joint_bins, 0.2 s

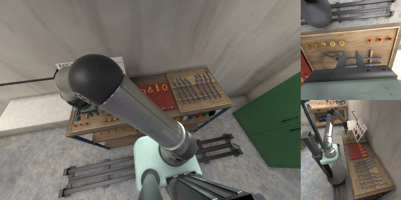R joints -62 34 -7 100 5 47 53, 329 440 87, 0 0 -100, 0 100 0, 28. Torso joints 507. Base. Camera 0 137 684, 52 -10 -85, -19 -98 0

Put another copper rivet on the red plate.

118 142 130 104 128 137 141 64 128 128 128 128
